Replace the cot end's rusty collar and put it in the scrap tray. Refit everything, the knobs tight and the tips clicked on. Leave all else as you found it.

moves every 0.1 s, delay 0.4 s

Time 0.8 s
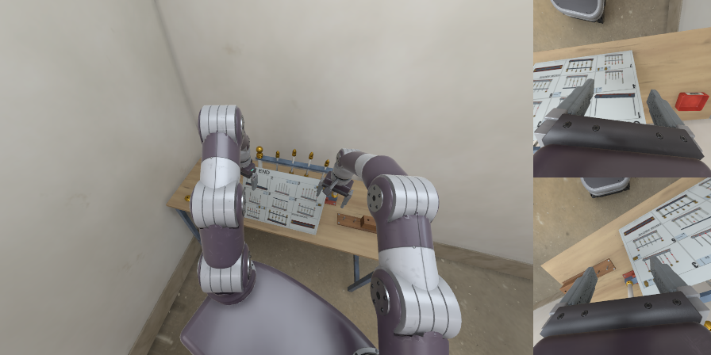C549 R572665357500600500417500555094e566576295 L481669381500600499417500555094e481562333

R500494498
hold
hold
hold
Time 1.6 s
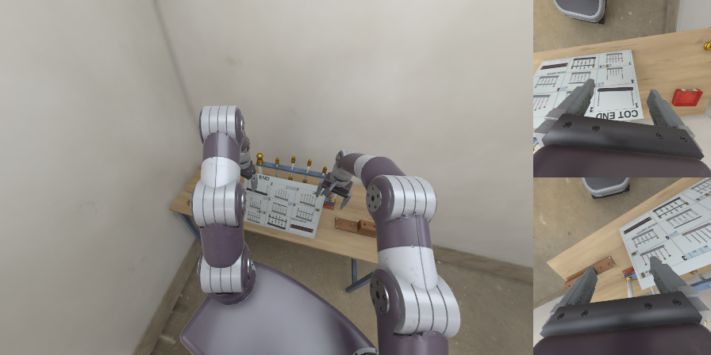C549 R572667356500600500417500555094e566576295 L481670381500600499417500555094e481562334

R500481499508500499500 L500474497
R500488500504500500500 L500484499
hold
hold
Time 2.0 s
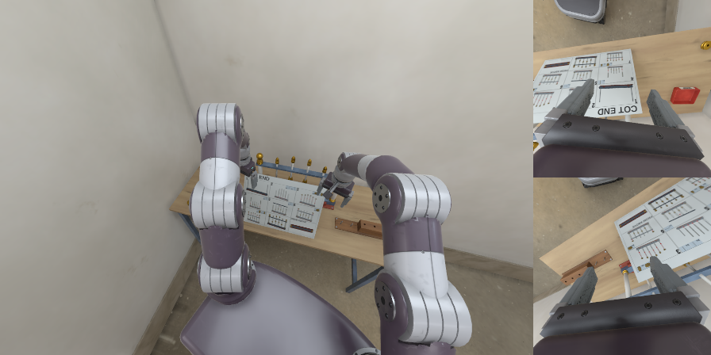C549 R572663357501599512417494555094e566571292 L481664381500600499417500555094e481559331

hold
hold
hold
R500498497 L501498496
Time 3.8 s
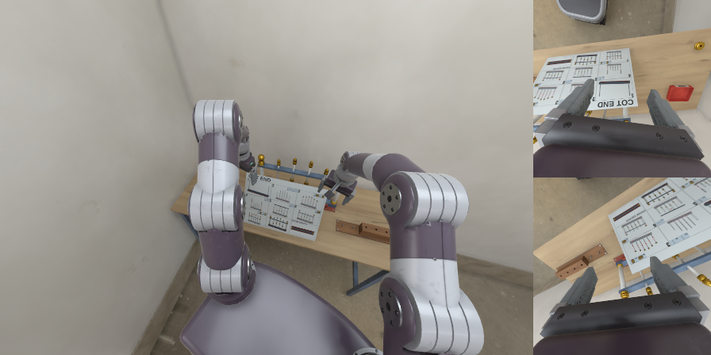C549 R572658358502598518417491554094e566566291 L482658382500600500417500555094e482556331

B561522538
B561523539
B559522538
B555520535
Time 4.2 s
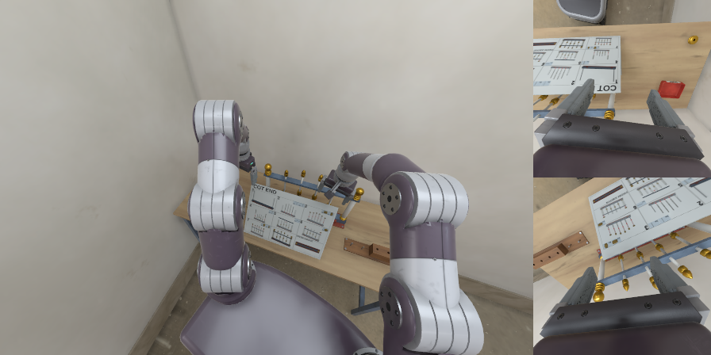C549 R572659357502598518417492554094e566566289 L481659381500600499417500555094e481556329

B550518531
B543516527
B535513522
B525509516
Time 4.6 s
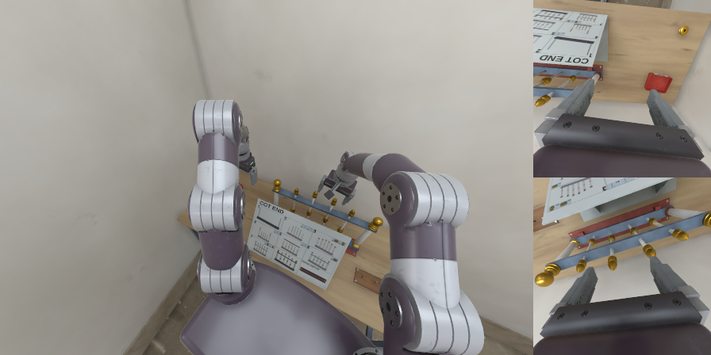C549 R572659357501598517417492554094e565565288 L481659381500600499417500555094e481556328

B515505510
hold
R500498495
hold
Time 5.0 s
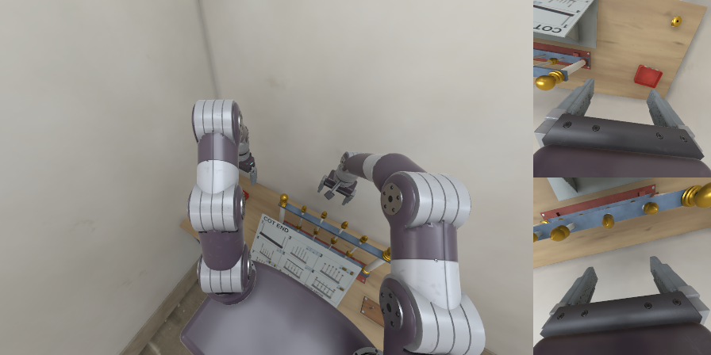C549 R572659356502598517416492554094e565565286 L481659380500600499417500555094e481556326

hold
hold
hold
hold
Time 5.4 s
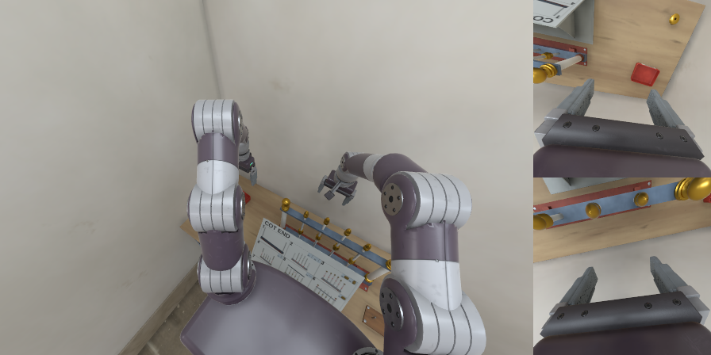C549 R572659356502598518416492554094e566565287 L481659380500600499417500555094e481555327

hold
hold
hold
R489498499503496500500
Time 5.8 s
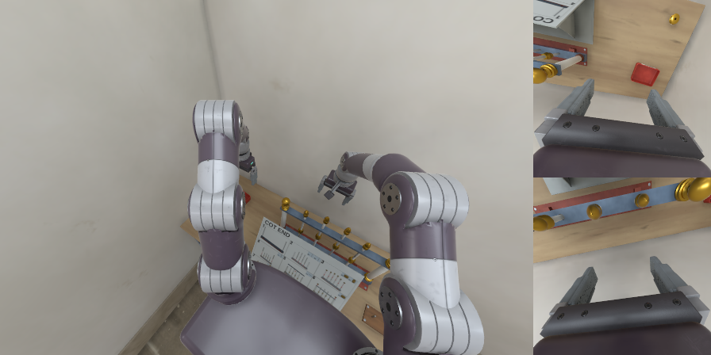C549 R572659357502598517416492554094e566565288 L481659381500600499417500555094e481556328

R476496499506492499460
R464493498509489499460
R457492497511487499460 L501498497
R454491498511485499474 L511496492500499500500
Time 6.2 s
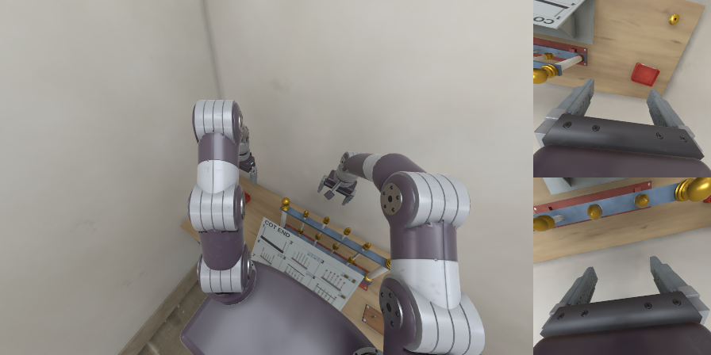C549 R572659357502598518416492554094e566565288 L481659381500600499417500555094e481556328

R453492498511485499500 L524493486499497499460
R454493497512485500500 L537490480499496499460
R455495493512485501500 L545488475498496499461
R458501485512486501500 L549487473498496499500
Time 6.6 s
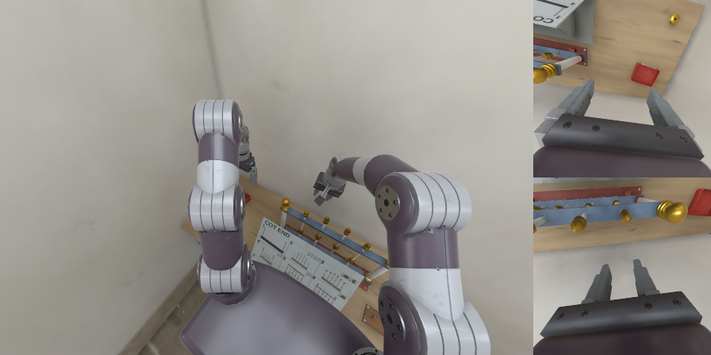C549 R559657357500596529409488541037e559561284 L482659380500600499417500555094e481556328

R465509477512487501500 L551488472497496499500
R486518470513491500500 L551490471497497500500
R509525466514496500500 L552493471497497500500
R525527466514501499500 L553496471497498500500
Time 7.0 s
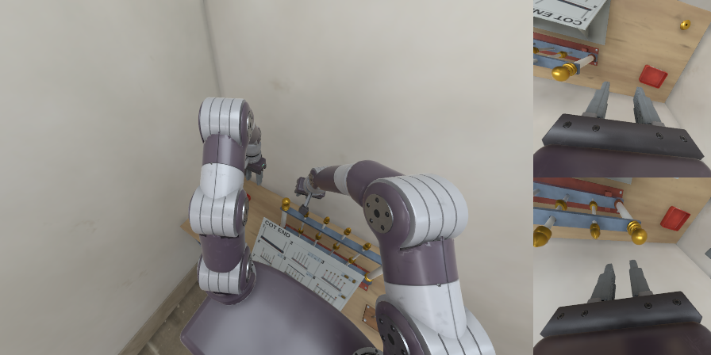C549 R539654356493590544403484518028e552557279 L495656373500600498414502551043e488552323

R534526469513503498500 L553498472497498500500
R538526471512507495500 L553500472497498500500
R539526472510511492500 L552503471497498500500
R539524472509513490500 L551506471497497501500
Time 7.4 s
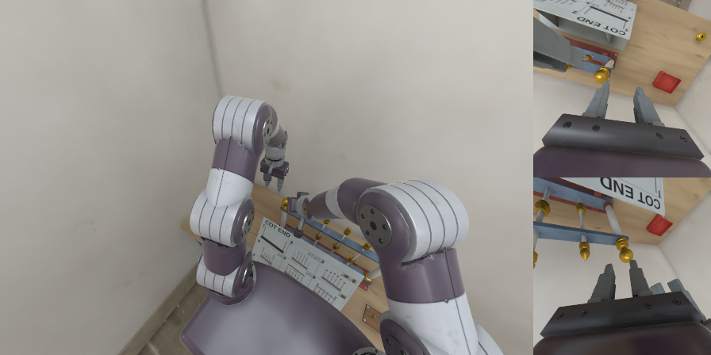C549 R533661346487580558402483502028e549556276 L516652362500600494412502547043e497549316

R536522474508512489500 L550507471498497501500
R530518479506511491500 L549509472498496501500
R522514484505509494500 L546509474498496502500
R512508491503505497500 L538508479498496501500
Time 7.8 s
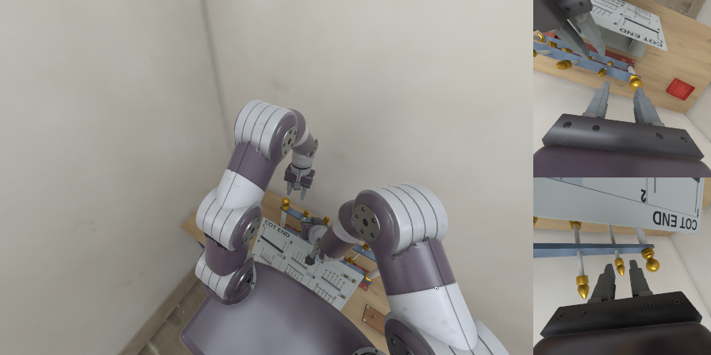C549 R547673333498570571401488508028e550564281 L536652351498600491410503544043e506551313

L528506484499497501500
L515503491
hold
R499499499 L500499499
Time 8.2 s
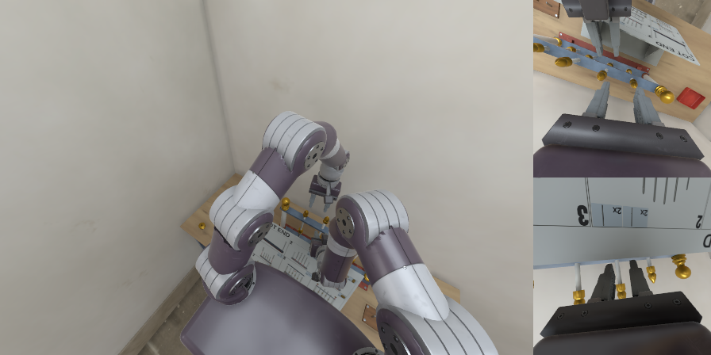C549 R560680325517563576403499523028e548576287 L556656340495599488408500539043e518555311

hold
L500499499
hold
hold
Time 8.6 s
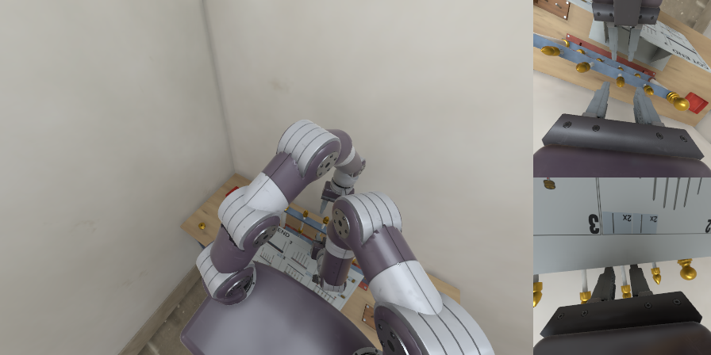C549 R561681324519562576403500524028e547577287 L564658336494599487407499537043e523558311

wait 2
R499500501 L499500500
L499500501
R499500500
hold
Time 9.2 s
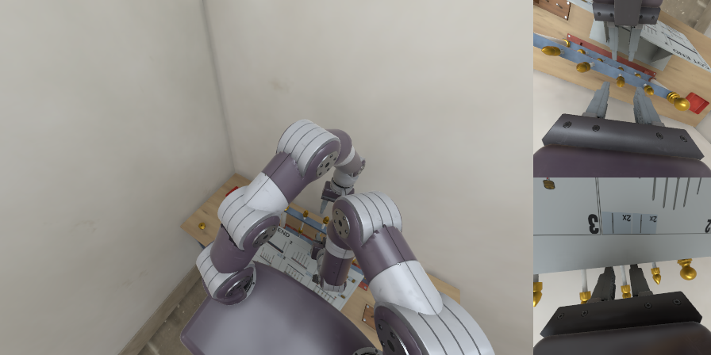C549 R561681324519562576403500524028e548577287 L564658336495599487407500537043e523558311

hold
R503499508500501500500 L500509498
R506499516 L501519499
R507499519 L502526500500501499500
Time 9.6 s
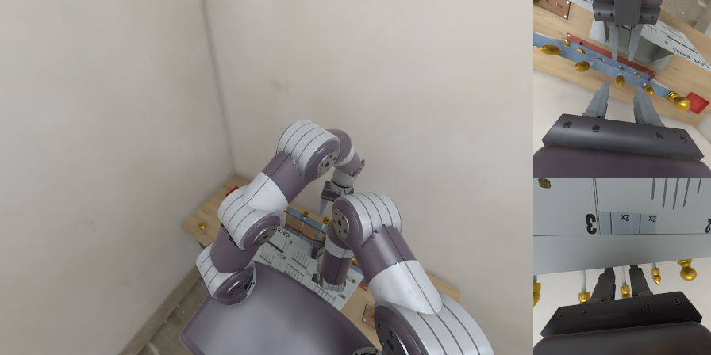C549 R561682324519562576403500524028e548578287 L564658336495599487407500537043e523558311

R506499517500501499500 L502527499
R504499514 L501522498
R503498512 L500514498
R502498508 L499510498
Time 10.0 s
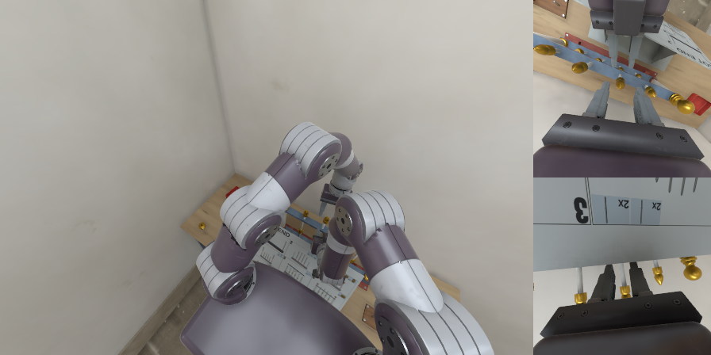C549 R562682329519562576403500525028e549577288 L564663336495599487407500537043e525560312

R501498506 L499507499
R500499503
L500501500
R500500499
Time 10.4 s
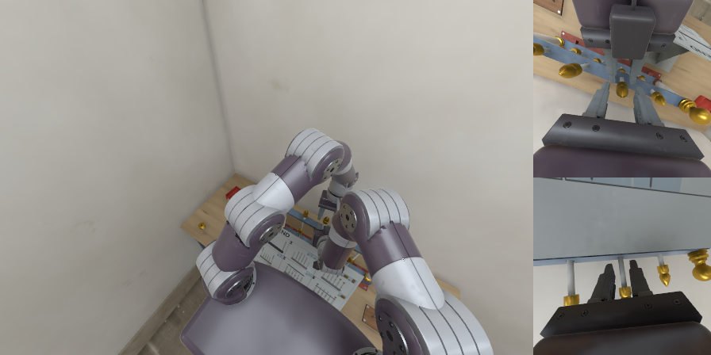C549 R564681335521562576403501526028e551577289 L565672336495599487407500538043e528565314

R500500499500500500472 L500499498500500500460
R500499499 L500498498500500500460
L500499499500500500461
hold
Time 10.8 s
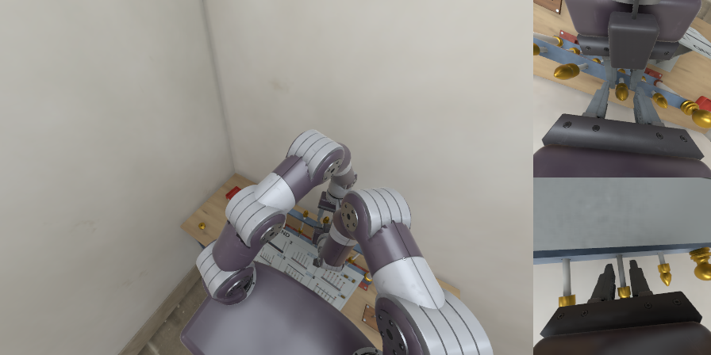C549 R564681336521562576403500526028e552577289 L565673336495599487407501538043e529566315

hold
hold
hold
hold
R499499499 L500497499
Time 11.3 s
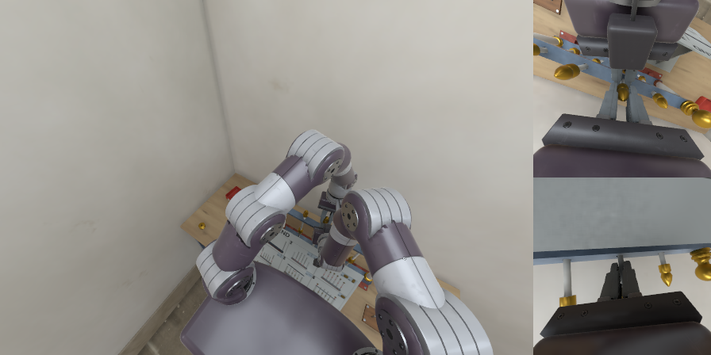C549 R565682336521562576403500526009e552577289 L565673336495599487407500538019e529566315

R499500499 L500494499
L500492499
R499502498 L500490499
L500489499
L500490499
hold
R500502499 L499498499
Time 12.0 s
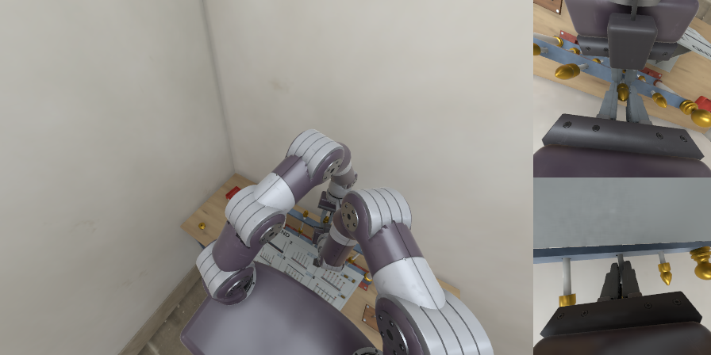C549 R565681336521561576403500526009e552577289 L564673336495599487407500538019e528566315

hold
hold
L498488500500501500500
L494478500
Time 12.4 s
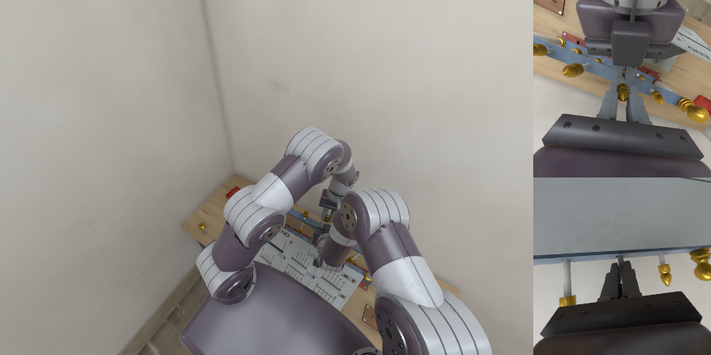C549 R565682336521561576403501526009e552577290 L565669336495599487407501538019e527564314

L478483503
R499502498500500500519 L460495507500499500500
R499502499 L449504509501497500500
L445507510501496501500
L445508510501495501500
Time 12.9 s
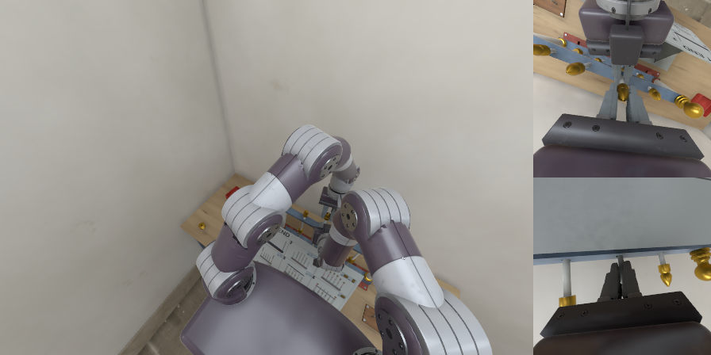C549 R565682336521561576403500526009e552577290 L564665336495599487408501538019e525562313

R500498497 L445508509501495501500
R498498488 L445509508501493501500
R494499479500500501500 L445509508501492501500
R490498474500497503500 L445509509501491501500
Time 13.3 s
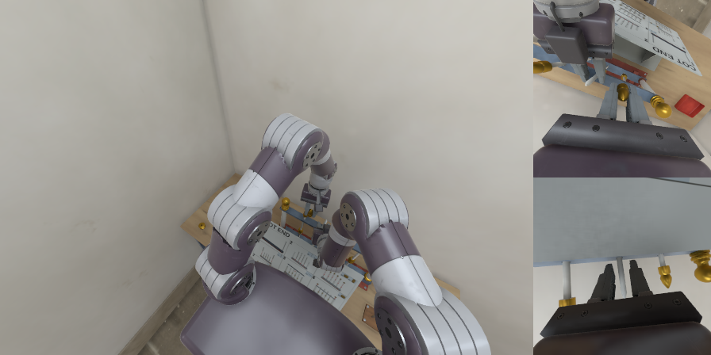C549 R565682336521561576403501526028e552578290 L545665340497599487406501535019e515557314

R487496476499494505500 L445509509501491501500
R484491488498490508500 L445509509500490501500
R482487503498489509500 L446509509500489501500
R481487513499493506500 L447513510501489502500
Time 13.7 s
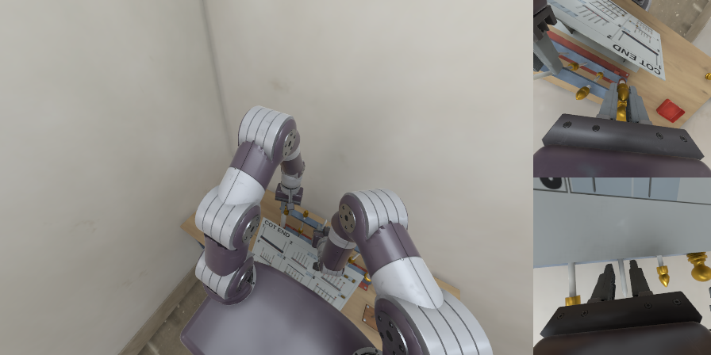C549 R563682332520562576403500526028e551578289 L523669344498599488404501526019e504555318

R480492517499498501500 L450519509501490502500
R478502520501505496500 L460531506
R478512521502510492500 L473543503500500501500
R482516517502511492500 L486551501500505501500
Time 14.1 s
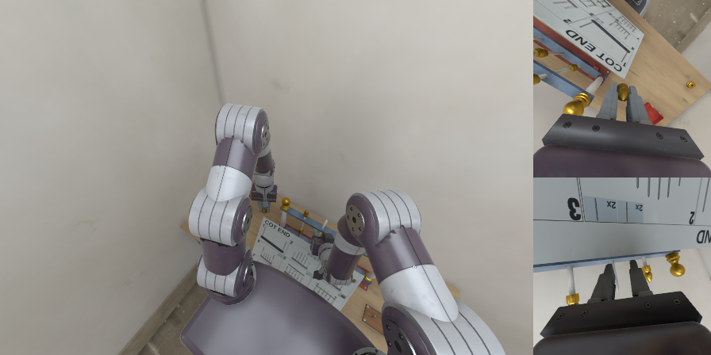C549 R557679328505564576401491514028e554573286 L501673349500599487401502512019e492556323

R487514512501509494500 L495554500501509501500
R494508505501505496500 L501555499501510501500
R499503500 L502555497501510500500
L501555498501510500500
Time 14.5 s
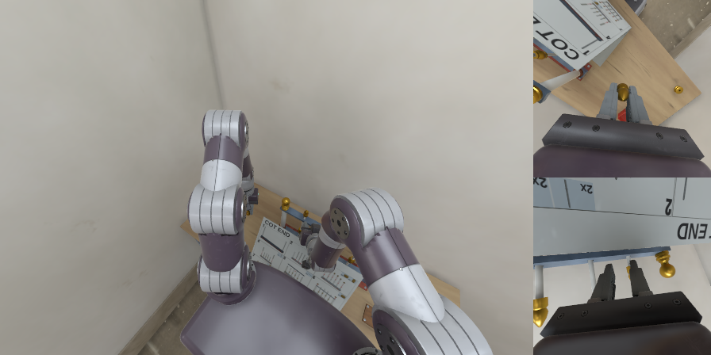C549 R549680336511563576402495519028e543574286 L485686352500599487400501504019e483565333

L500556498500511500500
L500556499500511500500
L500554499501510500500
L501546499501508500500
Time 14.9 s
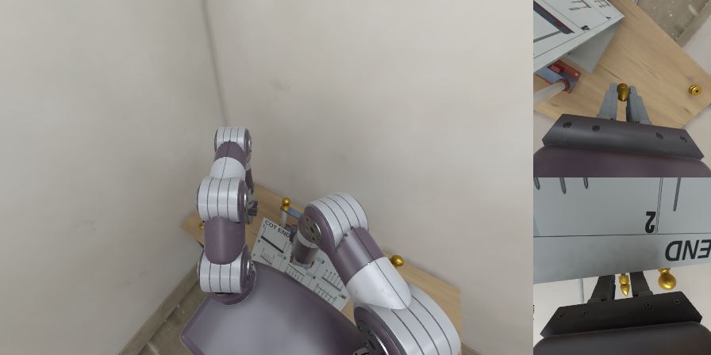C549 R545684339522562576404501527028e535580287 L483709352498599487402500517019e484584344

L501538498501506500500
L501526498501504500500
L501517498
L501510499
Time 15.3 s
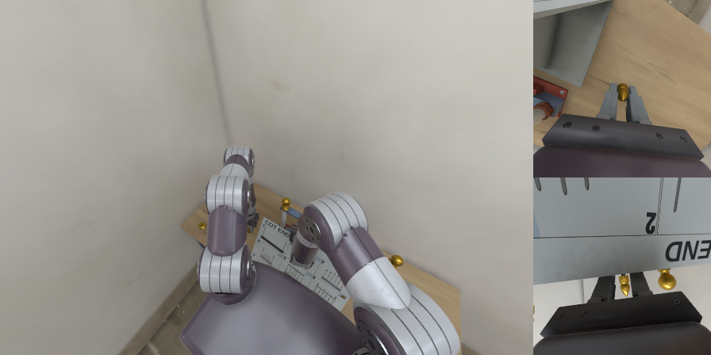C549 R545684339521561576404501527028e535580287 L483732352496599486405501532019e485606350

L500507499500500500524
L500504499
hold
L499501499
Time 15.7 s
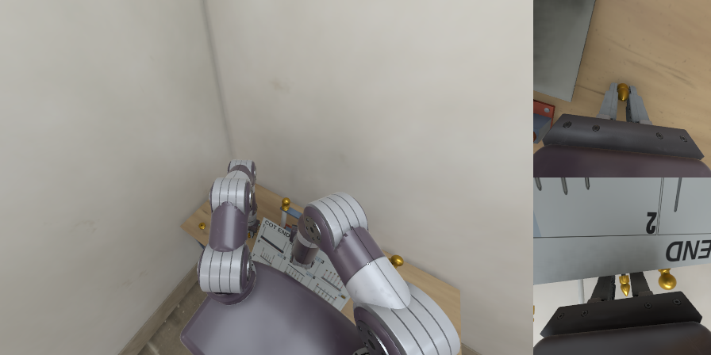C549 R545684339521561576404501527028e535580287 L483744352495599487407501538019e485618351

hold
hold
hold
hold
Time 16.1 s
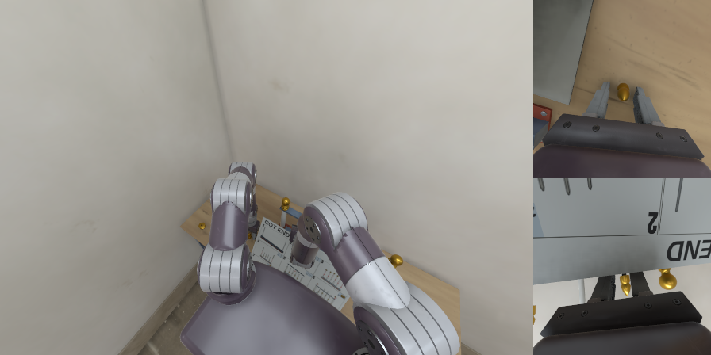C549 R545684340521561576404500527028e535580288 L483746352495599487407500538043e485620351

hold
R501498498
hold
hold
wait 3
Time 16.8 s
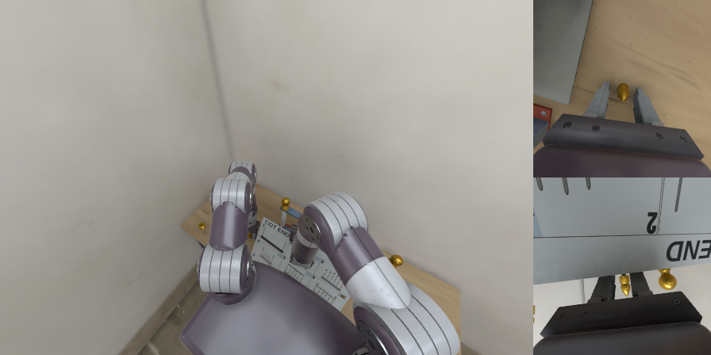C549 R545684340521561576404500527028e535580287 L483746352495599487407501538042e485620351

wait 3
L502490503
L505478508
L508464513500499500500
L511455515500498500500
L511449514500497500500
L509447511500495500500
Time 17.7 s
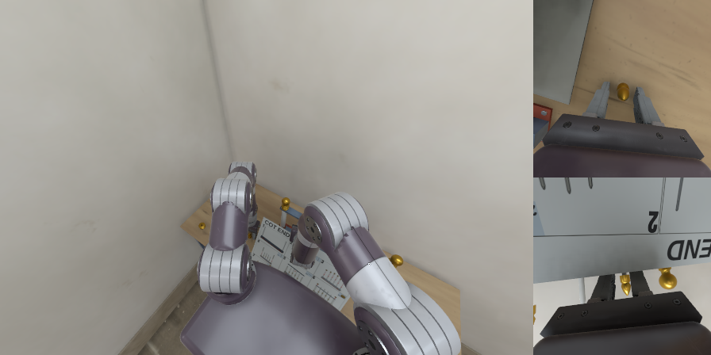C549 R545684339521561576404501527028e535580287 L484745353495599487407501538043e485619351

L505445506500493500500
L502444502500492500500
L500444499499492500500
L500444498499492500500
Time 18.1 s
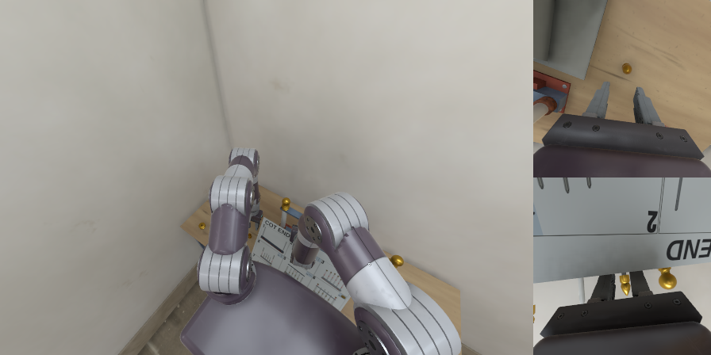C549 R545684339521561576404501527028e535580287 L488728359496599487406500535043e488603351

L500443498500492500500
L500443499500492500500
L500444499499492500500
L501444498499492500500
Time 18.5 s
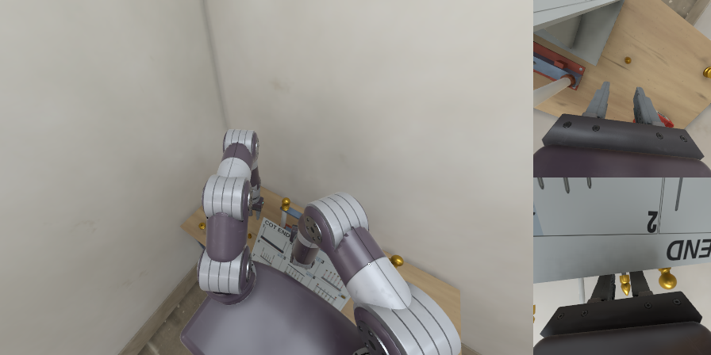C549 R545684339521561576404501527028e535580287 L489705361497599488403500526043e488582344

L504444498499493500500
L511448496
L527464493499501500500
L544481490499507500500
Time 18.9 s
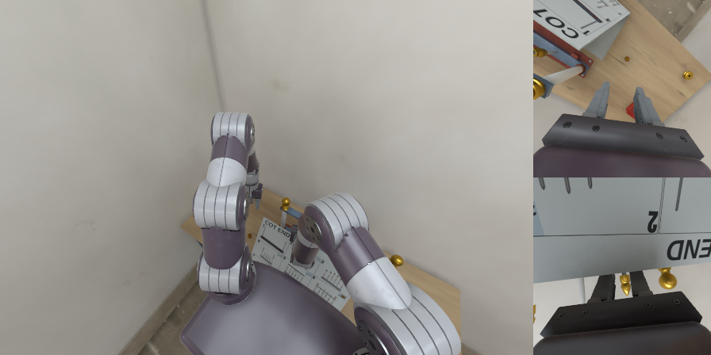C549 R545684339521561576404501527028e535580287 L489682361498599488401500514043e486564333

L553493488499510500500
L556497488499511499500
L556499487499511499500
L555499486499511499500
